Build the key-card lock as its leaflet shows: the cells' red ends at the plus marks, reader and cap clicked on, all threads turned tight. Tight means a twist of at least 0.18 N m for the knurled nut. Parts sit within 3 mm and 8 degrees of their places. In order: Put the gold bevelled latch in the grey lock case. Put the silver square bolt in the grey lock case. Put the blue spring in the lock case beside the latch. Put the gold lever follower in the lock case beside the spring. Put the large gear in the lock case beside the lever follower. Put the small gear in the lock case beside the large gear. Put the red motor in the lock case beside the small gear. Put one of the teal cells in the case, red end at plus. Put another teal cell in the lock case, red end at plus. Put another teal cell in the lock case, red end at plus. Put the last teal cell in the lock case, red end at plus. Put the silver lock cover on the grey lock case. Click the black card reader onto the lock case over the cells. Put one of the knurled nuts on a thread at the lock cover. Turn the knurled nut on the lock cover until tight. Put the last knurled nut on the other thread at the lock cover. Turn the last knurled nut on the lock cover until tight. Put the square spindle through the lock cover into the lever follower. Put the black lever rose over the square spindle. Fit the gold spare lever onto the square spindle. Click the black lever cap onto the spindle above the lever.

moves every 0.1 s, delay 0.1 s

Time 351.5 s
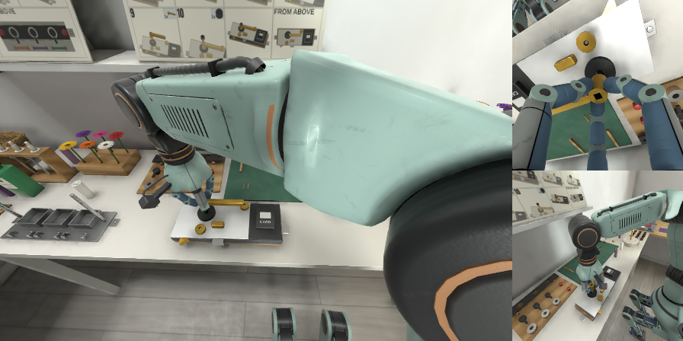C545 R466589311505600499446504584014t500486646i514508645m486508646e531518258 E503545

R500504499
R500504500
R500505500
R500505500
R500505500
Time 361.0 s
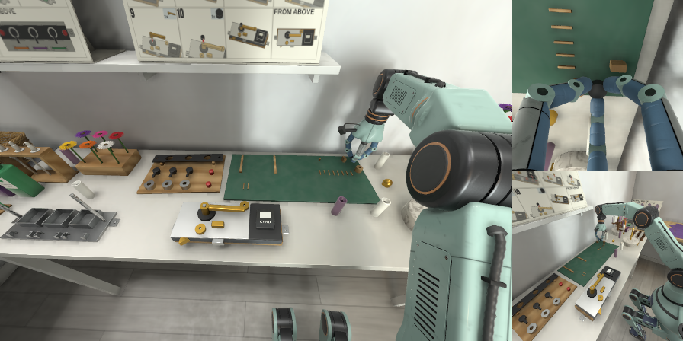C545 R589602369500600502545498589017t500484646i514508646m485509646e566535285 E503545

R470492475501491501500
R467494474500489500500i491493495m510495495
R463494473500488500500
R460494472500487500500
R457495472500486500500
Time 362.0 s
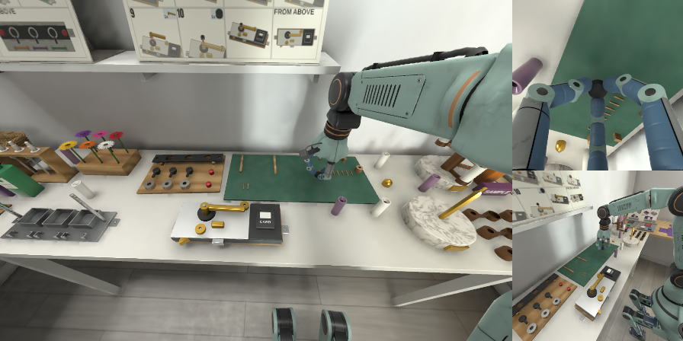C545 R544595341500600503498497600017t500484646i514508646m485509646e552514255 E503545

R447493479499484500500
R445493479499484500500
R446493479498484500500
R447492481498485500500
R448492482499485501500
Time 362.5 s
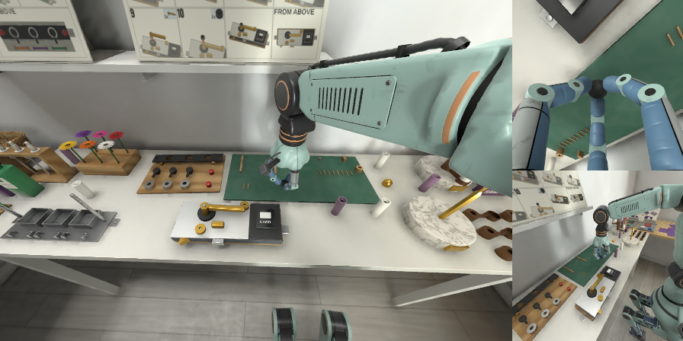C545 R515591329501600501468499595017t500484646i514508646m485509646e549512251 E503545

R448492482499485501500
R450493482499486500500
R453494483499487501500
R455494484499488501500
R458495485499489501500
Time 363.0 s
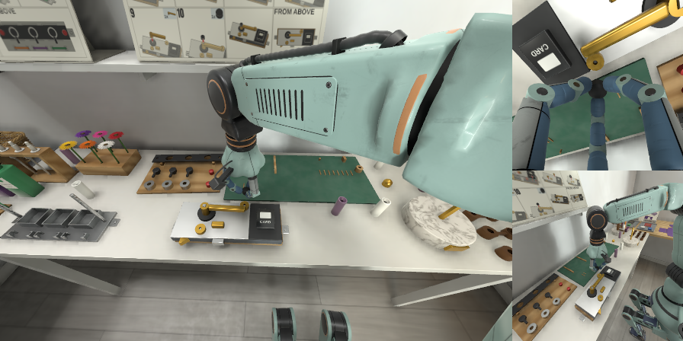C545 R489587319501600501445500584017t500484646i514508646m485509646e544514253 E503545

R461496486499490501500
R465497487499491500500
R470498489500493500500
R475500491500495501500
R481501493500496501500i490495495m509494496
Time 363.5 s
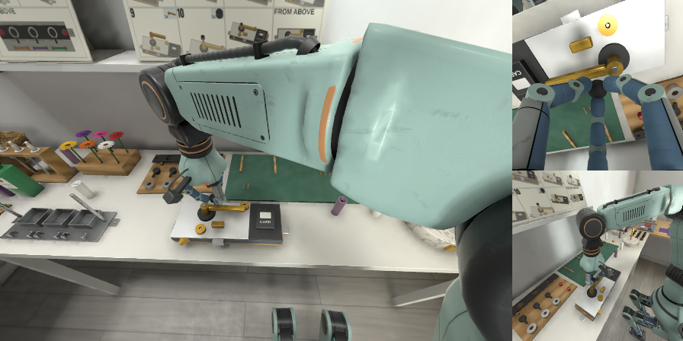C545 R471586312501600500433500574017t500484646i514508646m485509646e536516256 E503545

R486502495
R492502497500499500500
hold
hold
hold
hold
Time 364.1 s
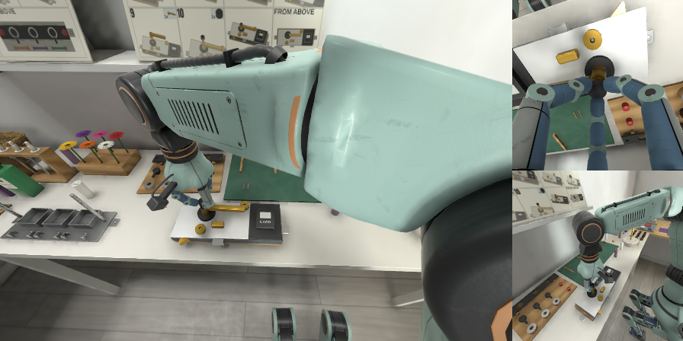C545 R467587311501600500431500573017t500484646i514508646m485508646e534517257 E503545

R500501500
R500503500
R500504500
R500504500i490493495m510494495
R500504501
R500504501
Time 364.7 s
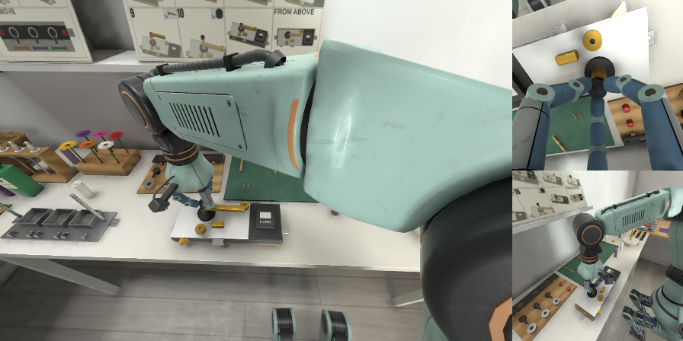C545 R467588311501600500432500573017t500484646i514508646m485508646e534517257 E503545

R500503500
R500502500
R500502500
R500503500
R500503500
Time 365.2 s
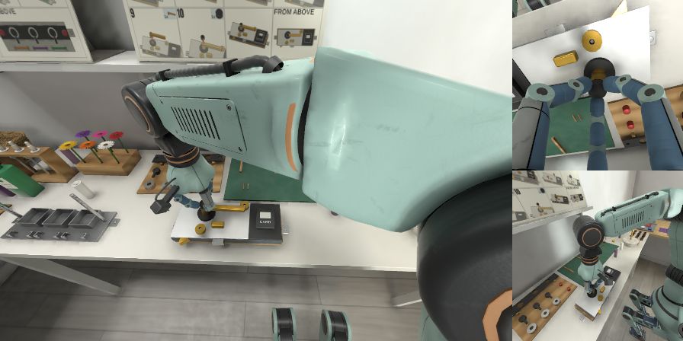C545 R467590311500600500432500573017t500484646i514508646m485508646e534517257 E503545

R499504500
hold
R499505500
R499505500
hold
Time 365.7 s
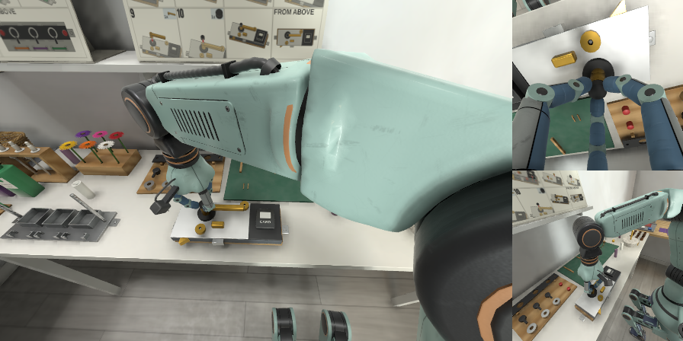C545 R466590311500600500432500573017t500484646i514508646m485508646e533517257 E503545

hold
R500502500t500506498i493495496m508496496
R500500500t500502499i498498499m503499499
R500500500t500499500i501501500m499500500
R500499500t500497500i502502500m497501500
R500494500t500495500i504502500m496502500
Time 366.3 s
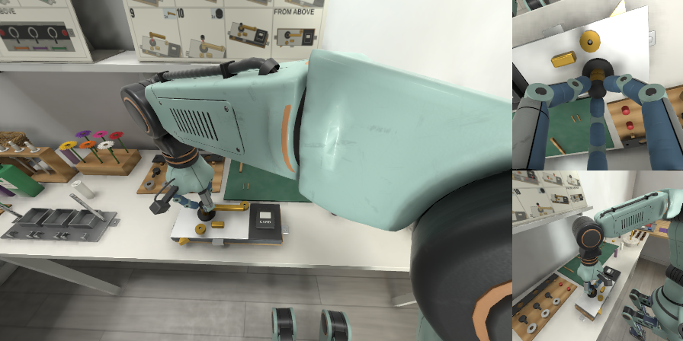C545 R466590311501600500432500573021t500482646i515509646m483509646e533517257 E503545

R500487500t500482500i516509500m485509500
R503481498t500475500i523513500m479513500
R508479495i519511500
R517481490m490507500
R525484485t500497500i504503500
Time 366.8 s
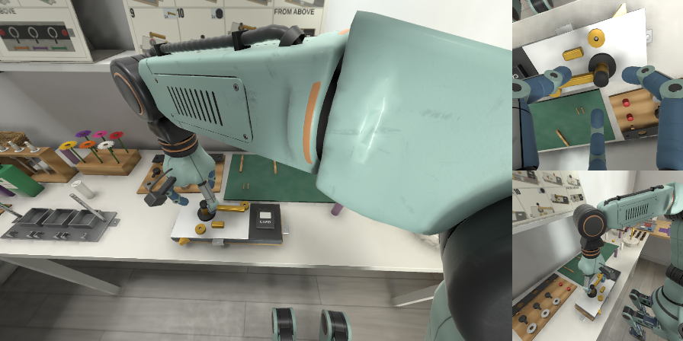C545 R470581309500600500431500573070t500456646i537521646m463521646e537515254 E503545

R529486482
R529486482
R529486482
R528487482
R527488483
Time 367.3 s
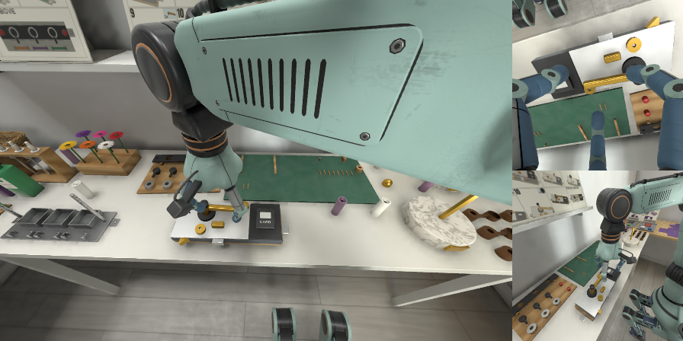C545 R486573299500600501431500573073t500455646i538522646m462522646e552510243 E503545

R524489486
R520490488
R517492490
R510495494
hold
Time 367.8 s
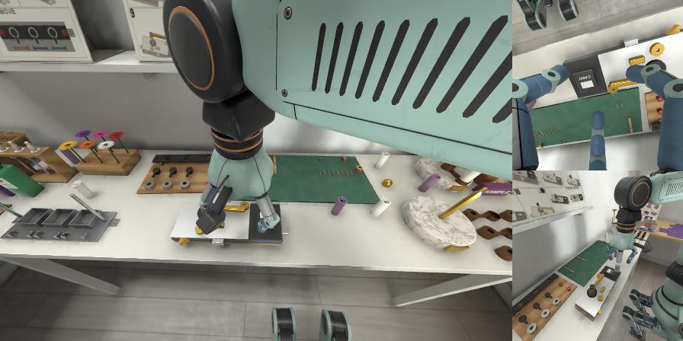C545 R496568293500600501431500573073t500455646i538522646m462522646e561509236 E503545

hold
hold
hold
hold
hold
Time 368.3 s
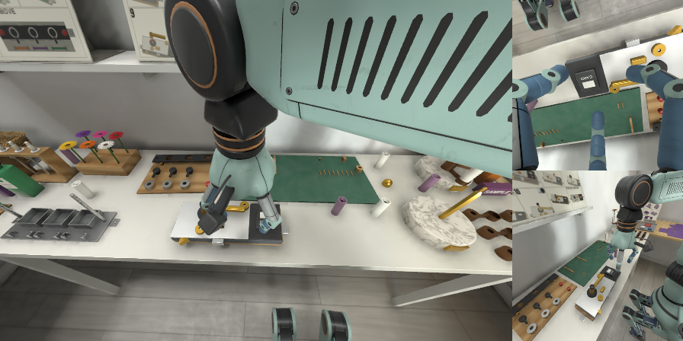C545 R496568293501600500431500573073t500455646i538522646m462522646e561509236 E503545

hold
hold
hold
hold
hold
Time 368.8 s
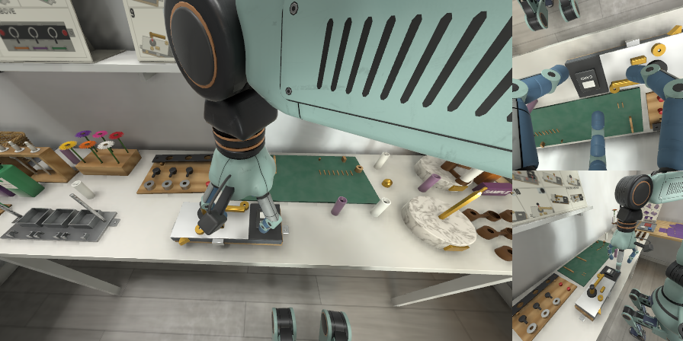C545 R496568293501600500431500573073t500455646i538522646m462522646e561509236 E503545

done
